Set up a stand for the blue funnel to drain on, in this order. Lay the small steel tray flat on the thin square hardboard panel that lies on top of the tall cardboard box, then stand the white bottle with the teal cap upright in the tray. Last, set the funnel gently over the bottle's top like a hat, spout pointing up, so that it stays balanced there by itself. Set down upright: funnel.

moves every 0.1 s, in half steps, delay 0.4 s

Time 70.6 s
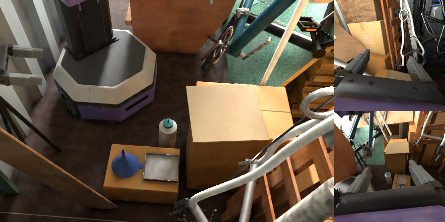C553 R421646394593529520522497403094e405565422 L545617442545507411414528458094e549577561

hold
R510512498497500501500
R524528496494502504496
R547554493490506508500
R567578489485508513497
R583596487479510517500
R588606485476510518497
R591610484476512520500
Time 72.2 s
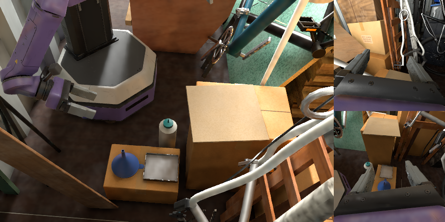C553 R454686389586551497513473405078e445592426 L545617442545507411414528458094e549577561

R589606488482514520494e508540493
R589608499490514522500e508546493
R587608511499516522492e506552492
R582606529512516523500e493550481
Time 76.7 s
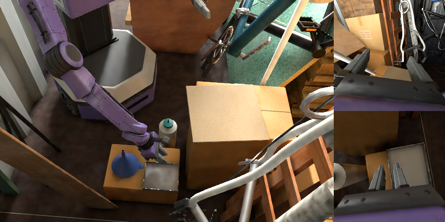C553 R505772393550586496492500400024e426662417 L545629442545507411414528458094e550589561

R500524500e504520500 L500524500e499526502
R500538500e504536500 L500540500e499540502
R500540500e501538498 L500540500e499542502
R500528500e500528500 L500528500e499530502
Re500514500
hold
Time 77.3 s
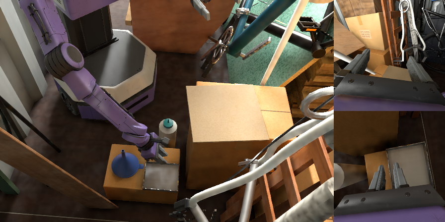C553 R505775393550586496492500400024e427665417 L545633442545507411414528458094e550593561

hold
hold
hold
hold
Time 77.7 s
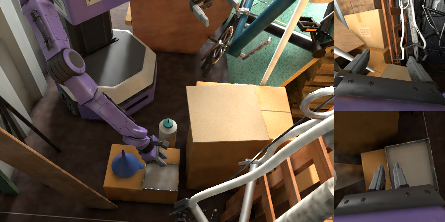C553 R505779392550586496492500400024e427668417 L545636442545507411414528458094e549596561

R500502500
R499506502
R500510504
R500512504
R499514502
R499516502
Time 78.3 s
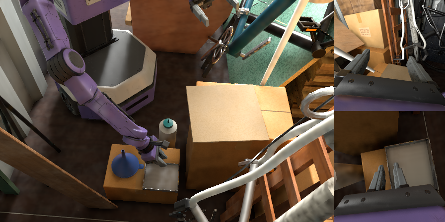C553 R505779393550586496492500400024e427669417 L545636442545507411414528458094e550596561

R500516500
R500514500
R500514500
R500514500
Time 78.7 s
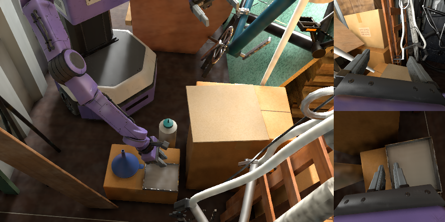C553 R505782393550587496492500400024e427671419 L545636442545507411414528458094e550596561

R500514500
R501514498
R499500502
hold
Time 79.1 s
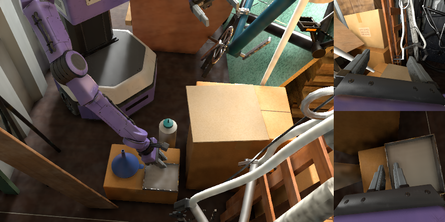C553 R505784393550587496492500400024e427675421 L545636442545507411414528458094e550596561

R500498504
hold
hold
hold
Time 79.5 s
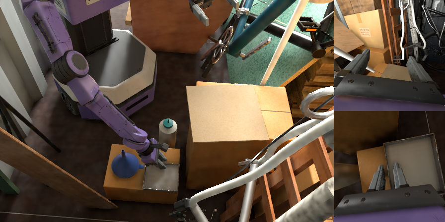C553 R505784393550587496492500400024e427675422 L545636442545507411414528458094e550596561

hold
R500498500500500500476
hold
hold
hold
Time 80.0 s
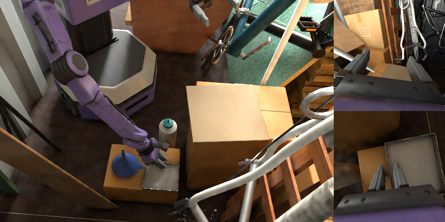C553 R505784393550587496492500400024e427675421 L545636442545507411414528458094e550596561

R501496498
R503478499
R503458499
R500440500
R498436499
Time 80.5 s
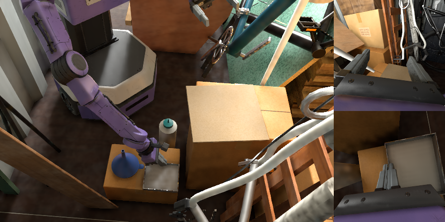C553 R505784393550587496492500400002e427674421 L545636442545507411414528458094e550596561

R497454501
R498476499
hold
hold
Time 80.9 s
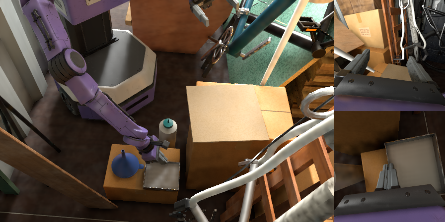C553 R505777393550586496492500400002e428664415 L545636442545507411414528458094e550596561

hold
R501476498
R499450497500498500500
R497412492
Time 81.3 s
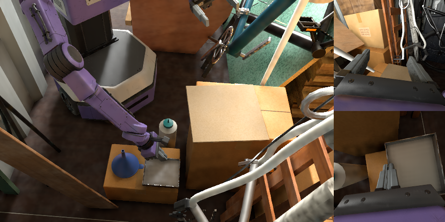C553 R505773393550587496492500400002e428660413 L545636442545507411414528458094e550596561

R495388491499496502500
R495370491
R494364493499496502500
R493360497
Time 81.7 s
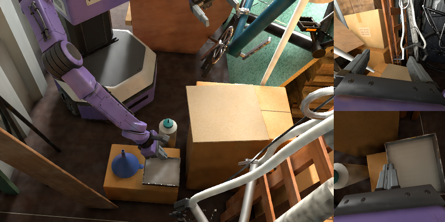C553 R505766393550586497493500400002e428653411 L545636442545507411414528458094e550596561

R493360501502496501500
R490358507502496501500
R489360510500494500500
R490360517500494500500
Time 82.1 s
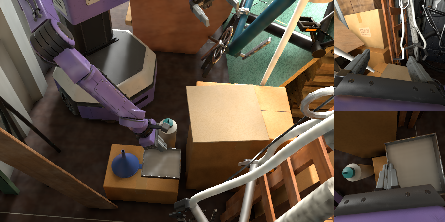C553 R504744391550587497494500400002e426630408 L545636442545507411414528458094e550596561

R492362523500494500500
R503366532500492500500
R520374538500490500500e488414545
R552398546500488500500e520440547
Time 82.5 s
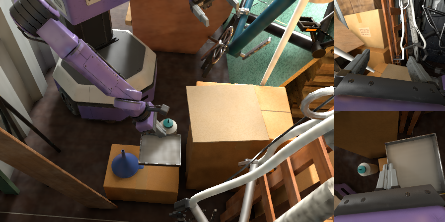C553 R502720393550587498497500400002e420610410 L545636442545507411414528458094e550596561

R583424549499486502500
R609460550499484502500
R624484550500482500500
R629502550501482498500
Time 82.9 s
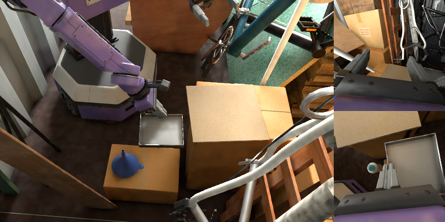C553 R503700398550586500501500400002e416598415 L545636442545507411414528458094e550596561

R631506549501482498500
R632508547498482499500e591574526
R630510547498484499500
R615512542499486497500
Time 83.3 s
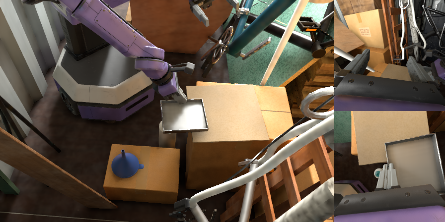C553 R524694407549587506512501401002e431598422 L545636442545507411414528458094e549596561

R596516535499488497500
R564524523499492497500
R536532512
R514526502
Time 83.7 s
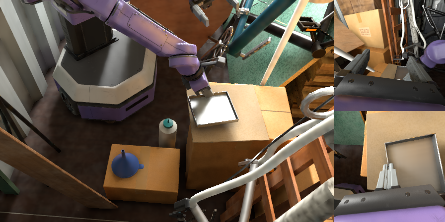C553 R546696416547587511522501402002e446612427 L545636442545507411414528458094e549596561

hold
hold
hold
R500500500
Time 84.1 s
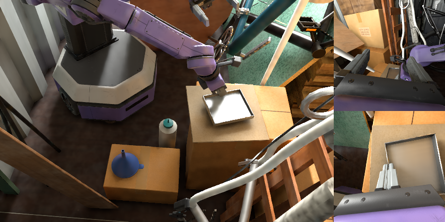C553 R555700419548587513525501403002e453621431 L545636442545507411414528458094e549596561

R500504500
R498508499498498499500
R498512499
R498512499
R498514499
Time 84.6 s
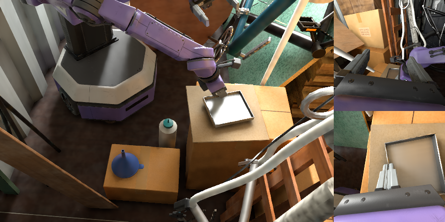C553 R555701419548587513525500403002e453622431 L545636442545507411414528458094e550596561

R500514500
R500498500
R500498500
R500498500500500500500
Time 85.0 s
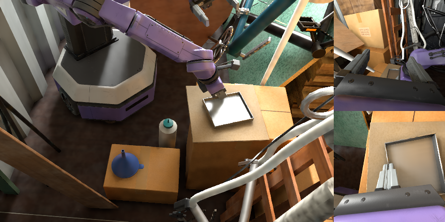C553 R555703418549586513526500403002e453623431 L545636442545507411414528458094e550596561

R500498500
hold
hold
R500496500
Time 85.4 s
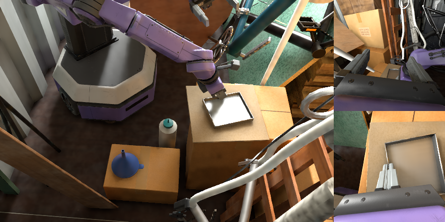C553 R555703418548587513526500403002e453623431 L545636442545507411414528458094e550596561

R500494500500500500516
R500492500
R500490500
hold
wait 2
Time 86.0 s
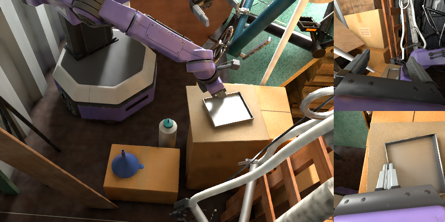C553 R555702418548587513526500403018e453622431 L545636442545507411414528458094e550596561

hold
hold
hold
R492478498500500500504
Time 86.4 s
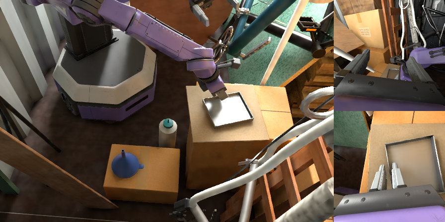C553 R555701418548587513526500403018e453622431 L545636442545507411414528458094e550596561

R482456496500502500518
R459440492499506502500
R436444491498510504524
R406462490496516505500
R382482490494520508521e439388514
R365504491494524508500e445392530
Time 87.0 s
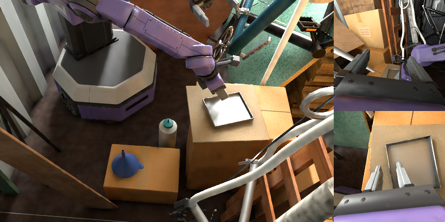C553 R552695418548587512525499403036e450615430 L545636442545507411414528458094e550596561

R365524493495526506512e454412534
R376552502497526501500
R393578513500524496500
R420604525502520490500
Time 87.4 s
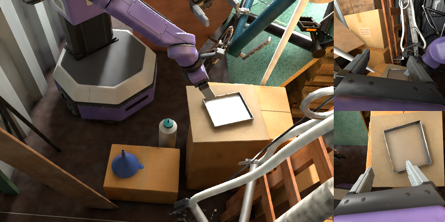C553 R537691417547588505516497401081e443601430 L545636442545507411414528458094e550596561

R444616531503516484500
R459624536504514482500
R467628538502512481500
R474630538503510484500e529602456
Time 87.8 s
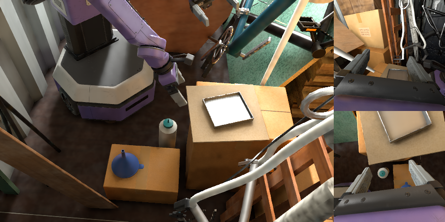C553 R515702418548587496500496400093e436590433 L545636442545507411414528458094e550596561

R481630537502508486500
R487632538501506487500
R491632538
R496630538501502494500e530624496
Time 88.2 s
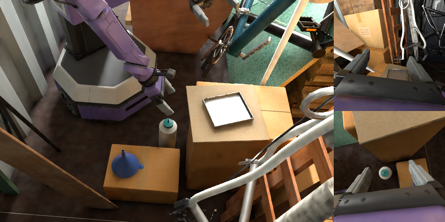C553 R509724424557582494492498400093e439604424 L545636442545507411414528458094e550596561

R499622535
R503602528
R503578521
R503544512
